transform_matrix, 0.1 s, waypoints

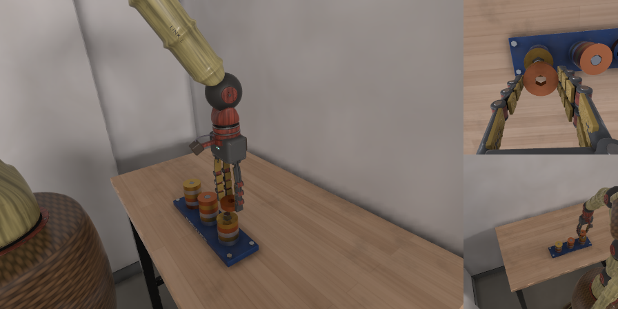R 458 -255 142, 1 1 -100, 35 94 1, 57. Base. Camera 3 -643 533, 70 58 -41, 62 -79 -6
matrix: -0.938 0.346 0.008 0.458 0.346 0.938 0.006 -0.255 -0.006 0.008 -1.000 0.142; gripper: 0.057
base: 0.000 0.000 0.000

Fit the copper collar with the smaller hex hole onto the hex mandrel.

matrix: -0.948 0.319 0.002 0.441 0.319 0.948 -0.002 -0.251 -0.002 -0.001 -1.000 0.137; gripper: 0.040
base: 0.000 -0.001 0.000
